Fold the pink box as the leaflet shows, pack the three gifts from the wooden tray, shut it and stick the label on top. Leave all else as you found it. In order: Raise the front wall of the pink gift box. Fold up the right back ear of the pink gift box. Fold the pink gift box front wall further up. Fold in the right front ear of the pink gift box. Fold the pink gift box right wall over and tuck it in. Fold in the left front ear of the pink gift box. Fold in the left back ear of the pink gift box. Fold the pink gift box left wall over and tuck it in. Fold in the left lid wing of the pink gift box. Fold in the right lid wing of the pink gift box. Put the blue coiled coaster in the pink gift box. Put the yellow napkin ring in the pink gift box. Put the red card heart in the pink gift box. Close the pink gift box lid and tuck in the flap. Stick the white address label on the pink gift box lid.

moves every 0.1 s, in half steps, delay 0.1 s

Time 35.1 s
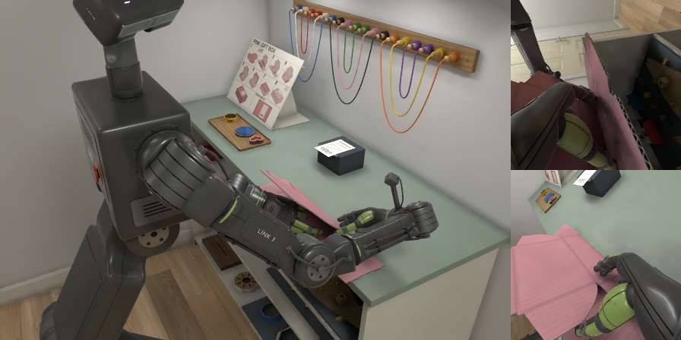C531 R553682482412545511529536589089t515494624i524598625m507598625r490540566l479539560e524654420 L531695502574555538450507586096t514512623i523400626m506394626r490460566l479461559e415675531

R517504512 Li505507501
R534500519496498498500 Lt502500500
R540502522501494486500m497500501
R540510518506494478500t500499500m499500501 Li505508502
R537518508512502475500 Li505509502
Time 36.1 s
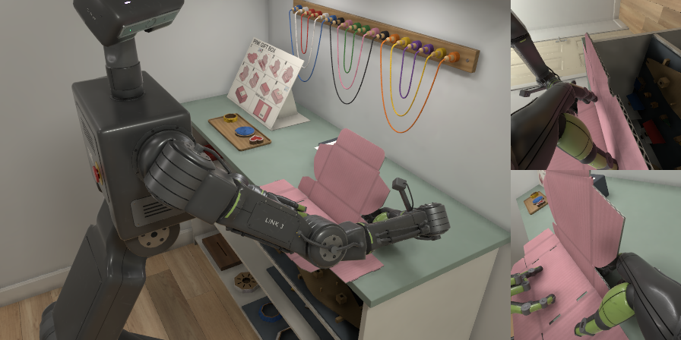C531 R566688486422560515535523591089t515495625i524598625m506598625r490540566l479539560e530646425 L531695502574555538450507586096t515513622i523401626m506394626r490460566l479461559e415675531

hold
Lt503498500
Lt504497501
Lt505496501
hold
Lt506496501
Lt505497501
Lt504498501
hold
Lt504498500
Rr499500500 Li504508502
hold
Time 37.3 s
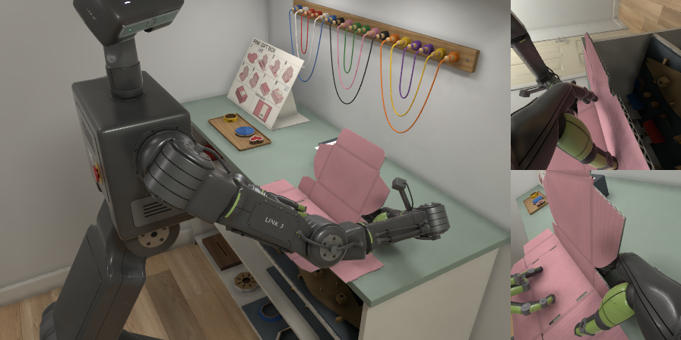C531 R566688486421560515535523591089t515495625i524598625m506598625r490540566l479539560e530646426 L531695502574555539450507586096t515510623i524401626m506394626r490460566l479461559e415675531

Lt505498501
R500500498502504498500t500508500i500494501m500491500 L496514504t506498501
R509504495509516493500t500511500m500490500 Lt504498501
R515508489515526487500t500510499i500488500m500488500r501500500 Li504507501
R513508487517528486500t500509500i500490500m500488500e462546452 Li504506501
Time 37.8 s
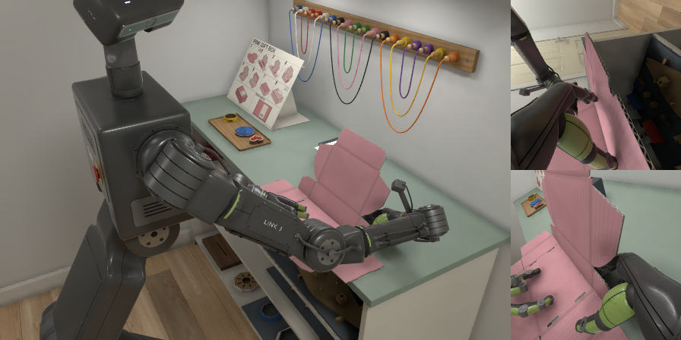C531 R567689486424561521540519590076t515502625i524594626m506591625r489540566l479539560e528649423 L531695502574555539450507586096t515510623i523401626m506394626r490460566l479461559e415675531

R511506487512526483500t500510500i500490500m500488500 Lt503498500
R507504487500518478500t500511500i500489500m500495500 Lt503499500
R503502488490512473500t500509500i500489500m500495500
R499500488487510469500t500503500i500495500m500495500 Lt504499500
R493500485485510468500t500503500i500495500
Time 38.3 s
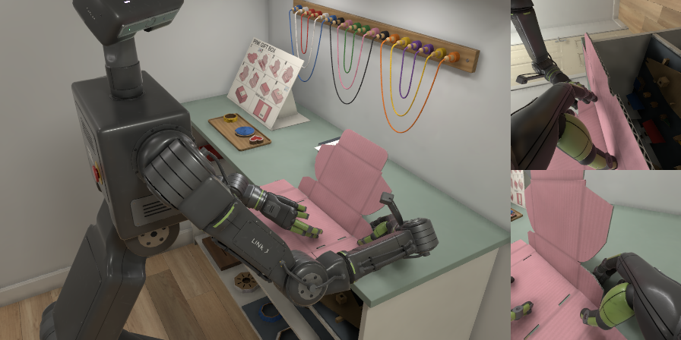C531 R571691483443573538559505581046t515516625i524577626m506578625r490540566l479539560e519659412 L531695502574555539450507586096t515509623i523401626m506394626r490460566l479461559e415675531

R485496487483510472500t500503500m500495500
R475494488480512474500t500504500i500495500m500496500
R461490488480512476500t500505500i500498500
R451488491482512476500t500505499i500496499m500498499l500500499
R444484501488514479500t501512497i499492498m500495498r500500497l500500497
